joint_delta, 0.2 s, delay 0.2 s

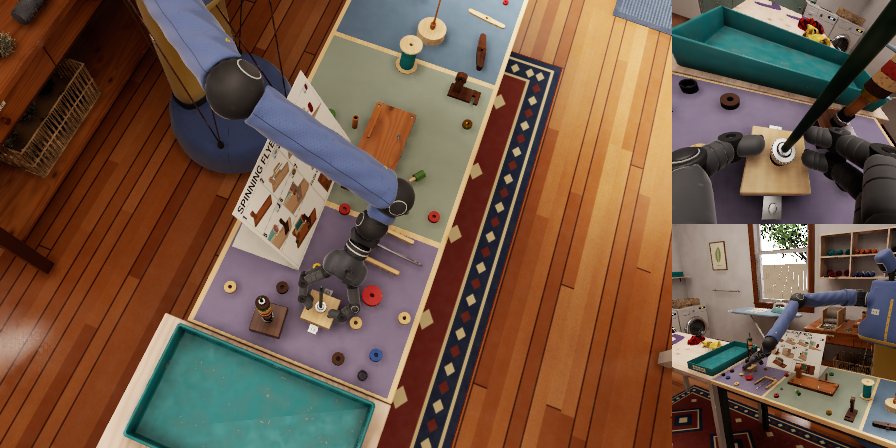R joints 97 21 -138 55 -85 -16 -74, 969 -588 50, 5 -81 -58, -94 -24 26, 43, tips 0 -33 158, 15 32 160, -15 32 160. Torso joints 644. Base. Camera 1156 -828 1430, -20 30 -93, 78 63 3

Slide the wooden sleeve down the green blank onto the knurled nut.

R539467442560506554552501t500500501i500500500m500500500
